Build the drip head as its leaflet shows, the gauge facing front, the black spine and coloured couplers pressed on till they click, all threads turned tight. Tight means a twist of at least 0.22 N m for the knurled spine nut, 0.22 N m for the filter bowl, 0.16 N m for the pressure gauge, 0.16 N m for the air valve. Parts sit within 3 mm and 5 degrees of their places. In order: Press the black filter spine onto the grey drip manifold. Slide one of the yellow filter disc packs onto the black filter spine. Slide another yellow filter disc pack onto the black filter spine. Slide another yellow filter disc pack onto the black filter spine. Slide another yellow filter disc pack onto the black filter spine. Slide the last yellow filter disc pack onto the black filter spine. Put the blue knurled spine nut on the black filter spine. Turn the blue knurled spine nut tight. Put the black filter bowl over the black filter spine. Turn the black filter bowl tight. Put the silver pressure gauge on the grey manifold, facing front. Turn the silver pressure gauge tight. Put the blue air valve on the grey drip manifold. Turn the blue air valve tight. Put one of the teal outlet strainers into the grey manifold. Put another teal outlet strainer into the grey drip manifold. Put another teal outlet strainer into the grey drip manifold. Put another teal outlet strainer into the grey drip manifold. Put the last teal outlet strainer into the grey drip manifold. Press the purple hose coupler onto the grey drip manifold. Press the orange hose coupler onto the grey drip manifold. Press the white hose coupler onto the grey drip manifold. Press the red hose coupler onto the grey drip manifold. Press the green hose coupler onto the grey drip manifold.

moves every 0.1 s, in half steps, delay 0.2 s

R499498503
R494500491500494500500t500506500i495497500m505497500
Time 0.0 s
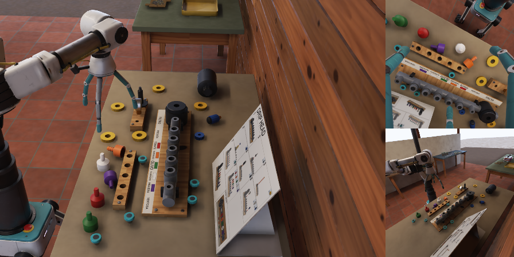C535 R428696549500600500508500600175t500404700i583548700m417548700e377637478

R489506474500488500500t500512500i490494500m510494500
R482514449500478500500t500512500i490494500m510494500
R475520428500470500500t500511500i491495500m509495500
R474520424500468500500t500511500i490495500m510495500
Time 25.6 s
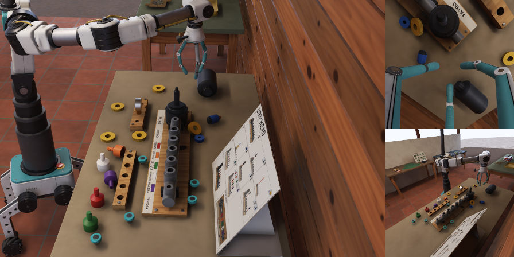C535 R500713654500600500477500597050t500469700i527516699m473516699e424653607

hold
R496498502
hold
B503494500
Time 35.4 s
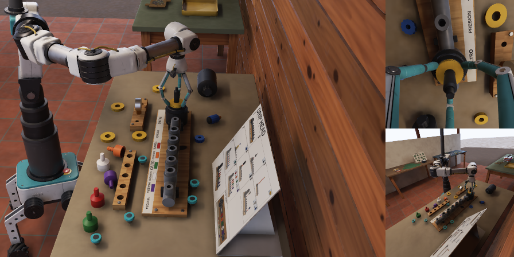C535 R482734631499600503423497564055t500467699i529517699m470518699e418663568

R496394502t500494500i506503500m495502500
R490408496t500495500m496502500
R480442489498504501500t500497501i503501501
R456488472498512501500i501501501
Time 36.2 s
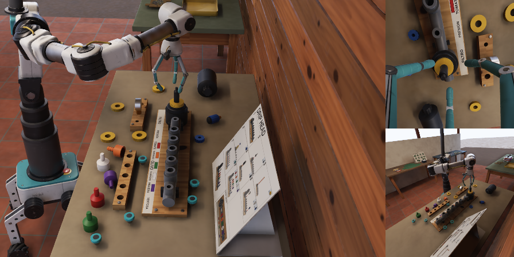C535 R472719624500600502431499572070t500458700i536521700m464520699e410661560

R403588436498530501500
R406590439498530501500
R413592445498528501500
R436584459498520501500
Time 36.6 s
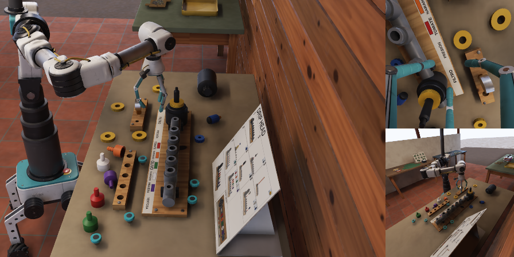C535 R457733613500600501444500583070t500458700i536521700m464520699e393669548

R457570474498512501500
R480542489
hold
R496502502
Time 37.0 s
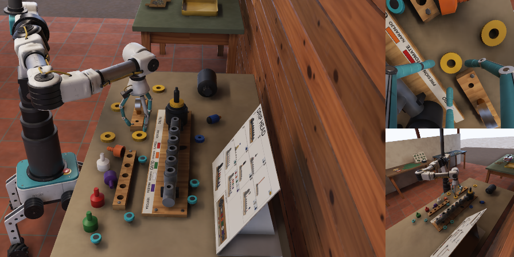C535 R446749606500600500454500589070t500458700i536521700m464520699e383673543

hold
hold
R496516502
R496534502
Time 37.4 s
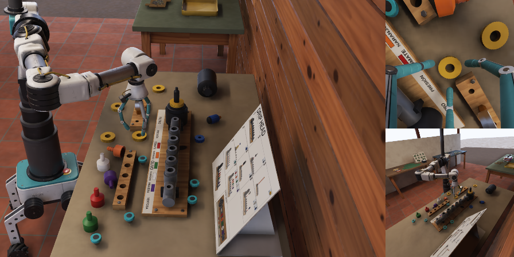C535 R446750606500600500454500589070t500458700i536521700m464520699e383673543

R496544502
R497540503
R497524503
R496510502
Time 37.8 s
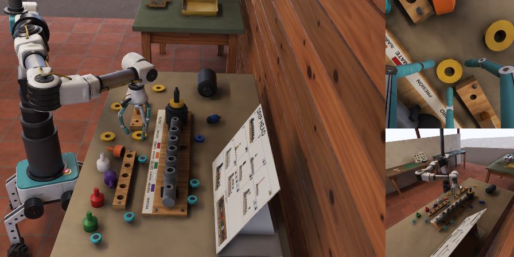C535 R446756606500600500454500589070t500458700i536521700m464520699e384673543

R498500501
hold
hold
R498498501500502500500t500505500i496497500m504497501
Rm508495501
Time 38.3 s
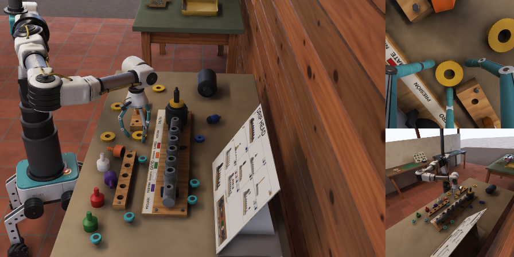C535 R446758606500600500454500589070t500459700i536521700m464520699e384674543

R497498503500504500500t500505500i495497500m504498500
Rt500505500i495498500m505498500
R499496503500504500500t500501500i499500500m502499500
R498492501t500506498i493496498m509495498
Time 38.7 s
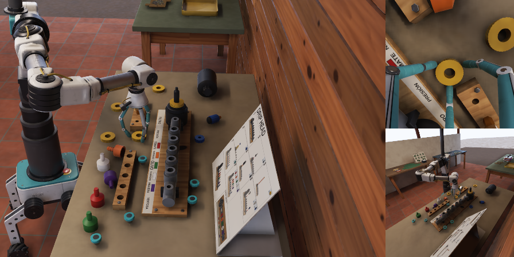C535 R446758606500600500456500590058t500465700i531518700m470517700e384674543

R498472501t500512497i485491496m516490496
R498446501t500518496i478487494m522487493
R499410503t500516496
R502384506
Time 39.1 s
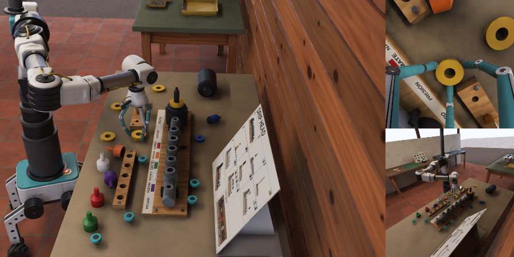C535 R446752606500600500457500590052t500467699i529517699m473516699e384673543

R508368510500498500500
R515364516
R526366522
R539372532
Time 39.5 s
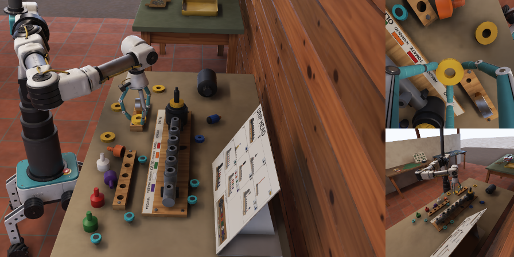C535 R448732607500600500456500590052t500467698i528517699m474516699e386671544

R559388545
R575410558500498500500
R593438570
R602464575
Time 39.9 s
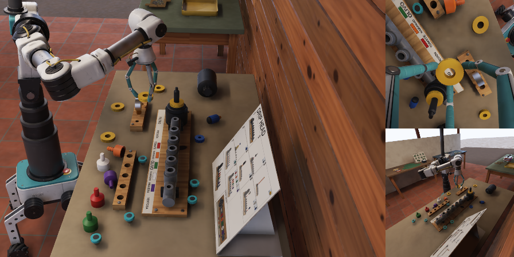C535 R458712614500600500456500590052t500467698i528517699m473516699e400665552

R603486577t500515497i480486494
R596500571499498498500
R569514554
R541524533
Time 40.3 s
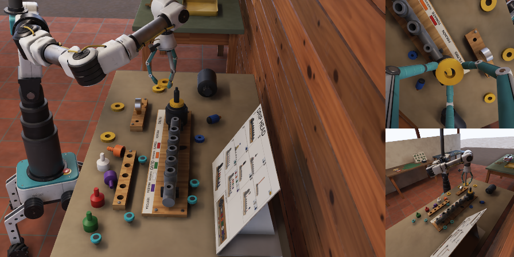C535 R478708628499600500455499589052t500467698i529517699m474516699e417661567

R517522515
hold
hold
hold
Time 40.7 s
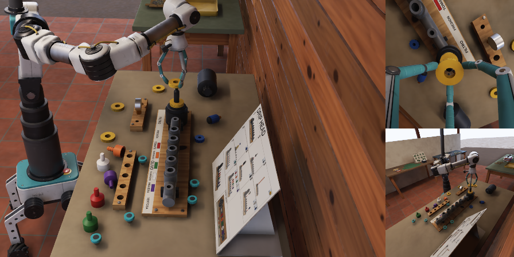C535 R482712631500600500454500589052t500467699i529517699m474516699e421661571

hold
hold
R499512503
R499528503502500499500
R499548503
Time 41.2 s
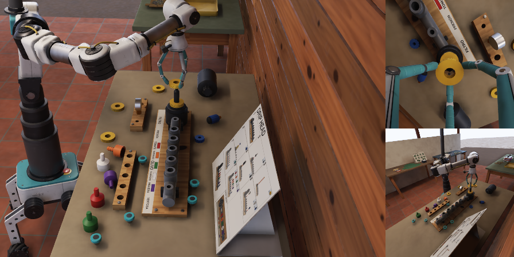C535 R483713631500600500454500589052t500467699i529517699m474516699e421661571

R499558503
R496562502
R496560502
R496550502
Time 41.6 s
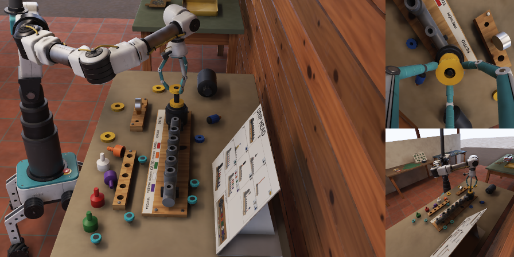C535 R483723632500600501454499589052t500467699i529517699m474516699e420665569

R496536502
R496520502
Ri481485494
hold
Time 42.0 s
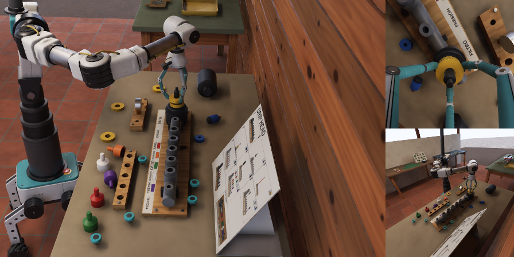C535 R483730632500600501454499589052t500467699i529517699m474516699e419668569

hold
R498498501500502500500t500512498i485489496m515490496
Rt500504499i495497499m505497499
R498498501500502500500t500499500i500501500m499500500
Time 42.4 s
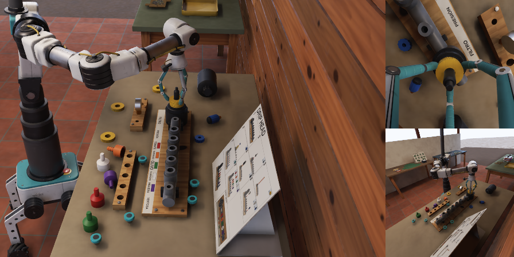C535 R483731632500600501455499589053t500467699i529516699m474516699e419668568

R496492502500502500500t500499500i501501500m499501500
R496472502t500498500i501501500m499501500
R497446503t500498500i502501500m499501500
R497418503t500494500i505502500m494503500
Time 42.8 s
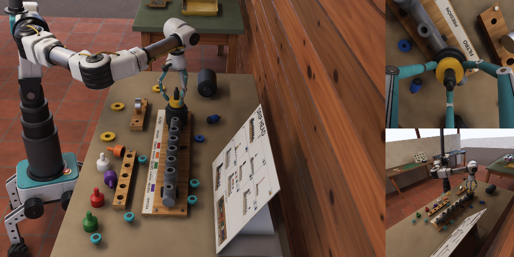C535 R483730631500600501456499590057t500465699i531518699m472517699e419668569

R496408502i505502500m493504500
R485424506m494503500
R467450515t500499501e498478501
R436484528e488494487
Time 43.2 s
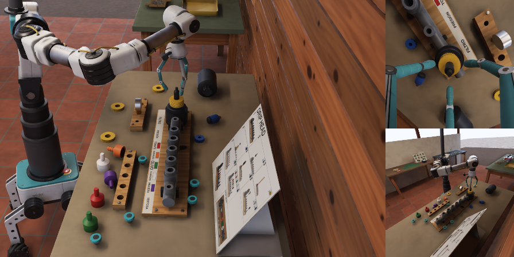C535 R481715632500600501456499590069t500459699i535520699m465521699e420664570

R408508539e484506481
R388526548498498501500e479512474
R378536552
R375542555
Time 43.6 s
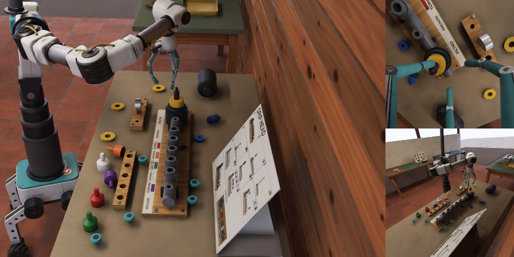C535 R468716638501600501456500590070t500459700i536520699m465521699e417663567

R375546553
R375548553501498502500
R377550552
R378556552
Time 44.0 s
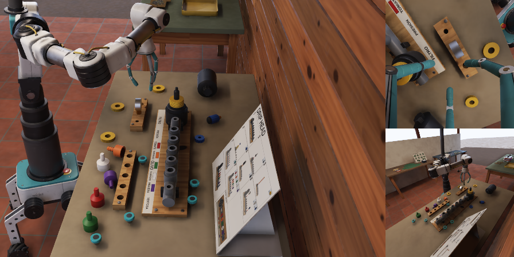C535 R446724648501600500455501589070t500459700i536520699m465521699e416665565

R383562552
R391574546e519520520
R406582540501498502500e521524526
R436580528e514526514
